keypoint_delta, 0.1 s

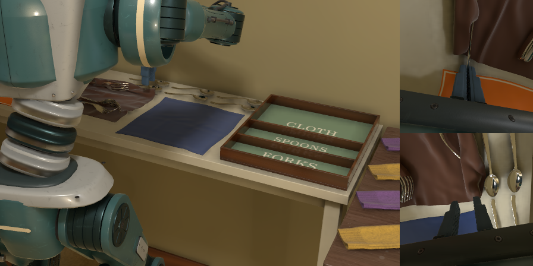R -139 658 1581, -6 100 3, 43 -1 90, 24. L -371 695 1675, 0 100 -1, -43 -1 -90, 3. Base. Camera 719, 0 46 89, 100 -1 0

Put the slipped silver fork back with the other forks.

R478498507490498504490498504 L500500500498500496502500504 B500500500
